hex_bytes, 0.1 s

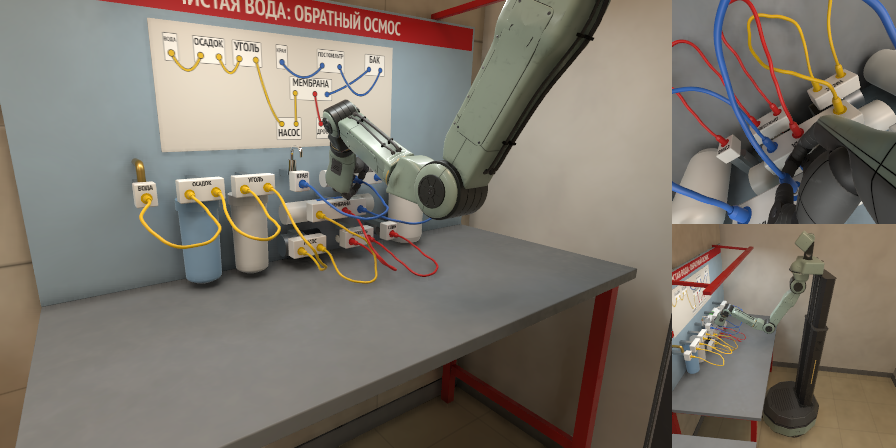R 68 156 1139, 44 24 86, -49 87 1, 0, tips 22 42 126, 24 69 130, 8 54 76, -14 51 67. Base. Camera 396, 0 24 97, 100 1 0

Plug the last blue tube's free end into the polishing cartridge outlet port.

8417FD7ED800800800FFF7E97738497DA88D86A800800800800800800800800800
